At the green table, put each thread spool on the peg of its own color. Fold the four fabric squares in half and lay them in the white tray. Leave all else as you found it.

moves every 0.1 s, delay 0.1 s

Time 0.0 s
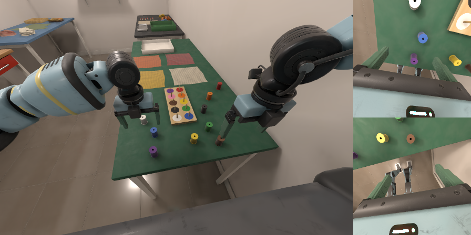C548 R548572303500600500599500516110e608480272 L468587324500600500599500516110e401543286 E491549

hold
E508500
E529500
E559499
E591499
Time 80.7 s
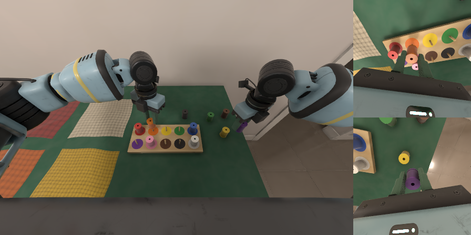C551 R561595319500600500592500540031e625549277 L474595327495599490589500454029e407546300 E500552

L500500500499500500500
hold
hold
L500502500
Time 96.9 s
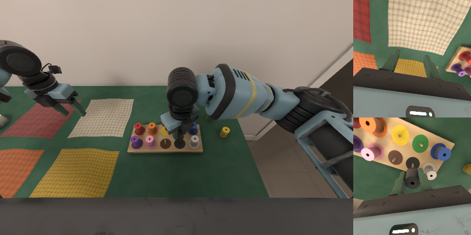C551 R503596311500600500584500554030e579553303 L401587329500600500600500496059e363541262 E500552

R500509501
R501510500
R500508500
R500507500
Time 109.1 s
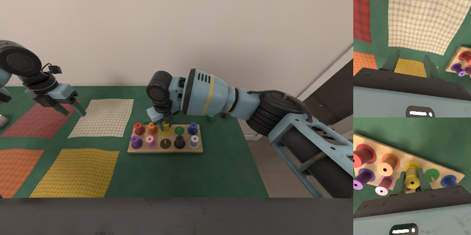C551 R488608327500600500584500554029e562556304 L401587329500600500600500496059e363541262 E500552

R500508501e500500500
R500506500
hold
R500501500
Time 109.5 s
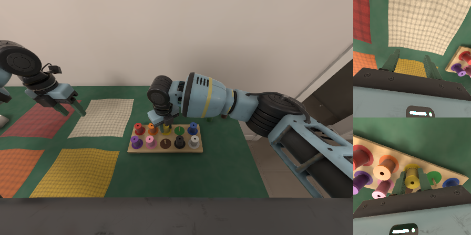C551 R488611326500600500584500554029e562557304 L401587329500600500600500496059e363541262 E500552

hold
hold
R500500500500500500516
hold
hold
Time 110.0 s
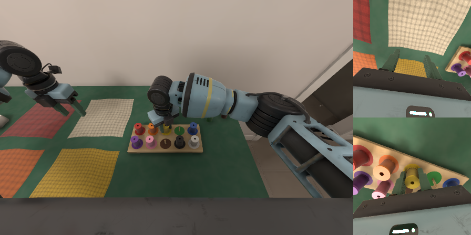C551 R488612327500600500584500554033e562557304 L401587329500600500600500496059e363541262 E500552

hold
R500499500
R500496500
R500492500
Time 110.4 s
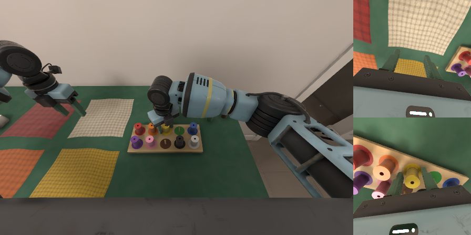C551 R488611327500600500584500554045e562557304 L401587329500600500600500496059e363541262 E500552

R500486500
R500480500
R502473500
R505471501500500500503
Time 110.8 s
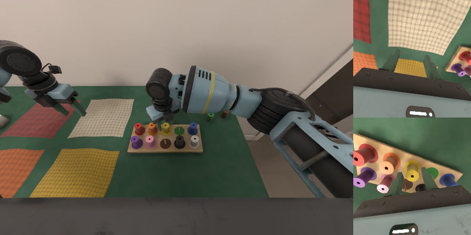C551 R488605327500600500584500554045e562554305 L401587329500600500600500496059e363541262 E500552

R514475505
R525483509500501500500
R535491512500503500500
R540498514500503500505e533496497
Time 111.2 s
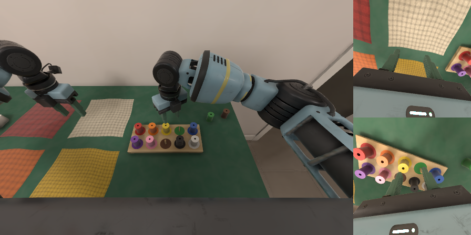C551 R497594330500600500585500553048e567550305 L401587329500600500600500496059e363541262 E500552

R542501515500503500500
R541500515500503500503
R541501515
R542501515500502499503
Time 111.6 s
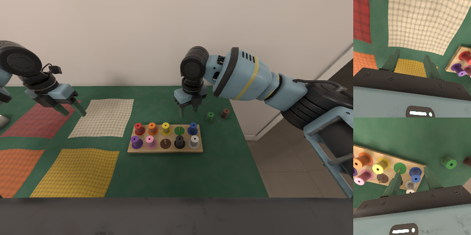C551 R515594336499600500587500549056e582549303 L401587329500600500600500496059e363541262 E500552

R542500515500503499500
R540501514500503500500
R536506512500503500500e523499491
R530511511500503500500
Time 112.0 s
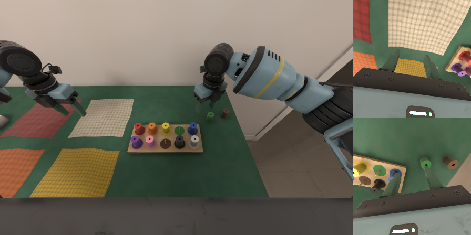C551 R533595342500600500589500545059e594549299 L401587329500600500600500496059e363541262 E500552

R521517508
R513523505500501500503
R506526502
R502527500
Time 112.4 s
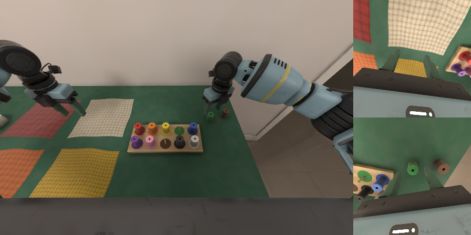C551 R542603345500600500590500543063e600552296 L401587329500600500600500496059e363541262 E500552

R500525500
R499522500
R499516500
R500510500
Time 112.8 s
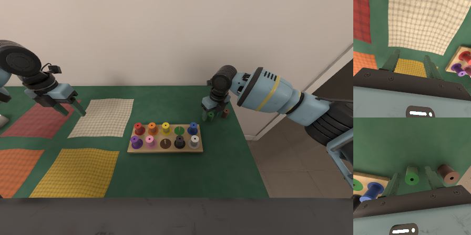C551 R542614345500600500590500543062e600557295 L401587329500600500600500496059e363541262 E500552

R500505500
hold
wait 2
R500500500500500500496
hold
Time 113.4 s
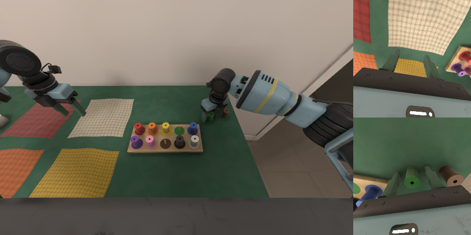C551 R541616345500600500590500543062e600558295 L401587329500600500600500496059e363541262 E500552

R500500500500500500496
R500500500500500500496
hold
R500500500500500500496
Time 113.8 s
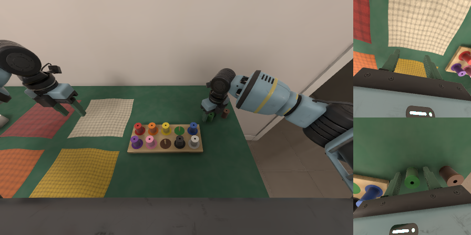C551 R541616345500600500590500543054e600558295 L401587329500600500600500496059e363541262 E500552

hold
R500500500500500500496
hold
R500500500500500500496
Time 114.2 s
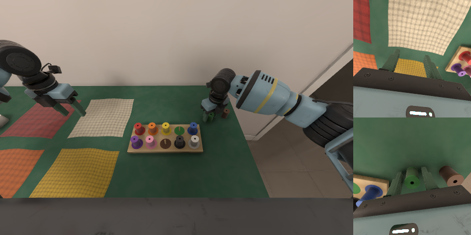C551 R541616345500600500590500543046e600558295 L401587329500600500600500496059e363541262 E500552

hold
R500500500500500500496
hold
R500500500500500500496
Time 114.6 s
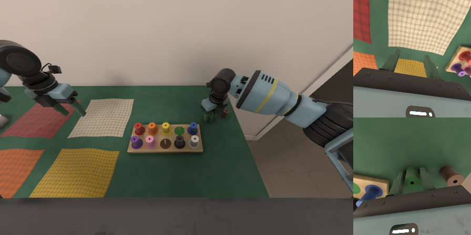C551 R541616345500600500590500543038e600558295 L401587329500600500600500496059e363541262 E500552

hold
R500500500500500500496
hold
R500500500500500499496
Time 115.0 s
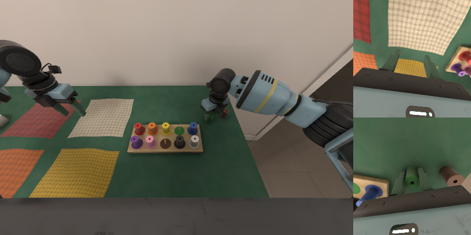C551 R541616345500600500590500543030e600558295 L401587329500600500600500496059e363541262 E500552

hold
R500500500500500500496
hold
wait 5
R500498500
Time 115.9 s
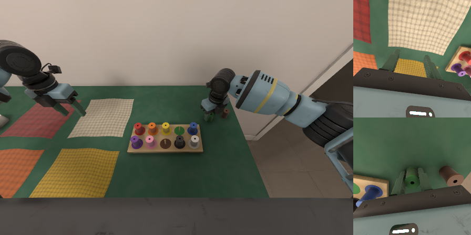C551 R541616345500600500590500543030e599558295 L401587329500600500600500496059e363541262 E500552

R500495500
R500490500e501492501
R500485500
R500479501
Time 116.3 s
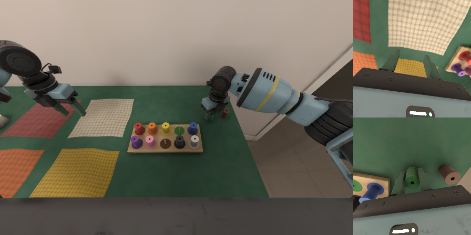C551 R541613345500600500590500543030e600557295 L401587330500600500600500496059e363542262 E500552

R500474500
R497469498
R492468496500499500500
R483474492500498500500
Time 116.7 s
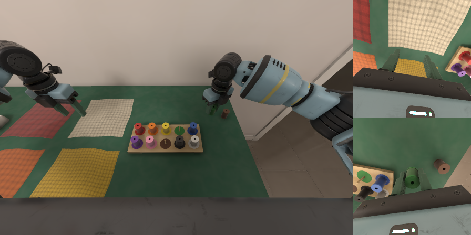C551 R540601345500600500590500543030e600552296 L401587330500600500600500496059e363541262 E500552

R473485487500496500500
R466494483499495500500e482496509
R463499482499495500500e479499509
R463502482500495500500e478501508
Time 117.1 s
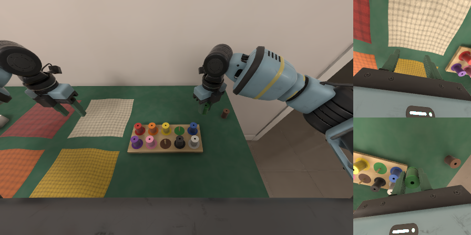C551 R530594340500600500588500548030e595549299 L401587329500600500600500496059e363541262 E500552

R464503483500495500500
R466503484500495500500
R469503485500496501500
R475501487500497501500
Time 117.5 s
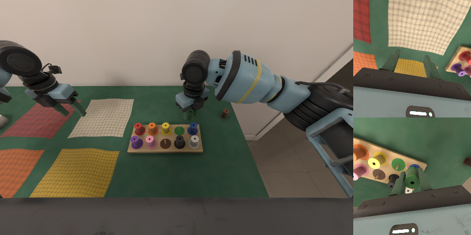C551 R513596331500600500583500555030e584550303 L401587329500600500600500496059e363541262 E500552

R480501490500497500500
R485501493500498500500
R489501495
R494500497500499500500
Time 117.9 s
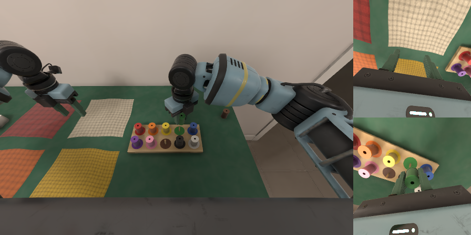C551 R504596327500600500581500558030e577551304 L401587329500600500600500496059e363541262 E500552

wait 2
R500500500
hold
R500501500
R500503500
R500506500
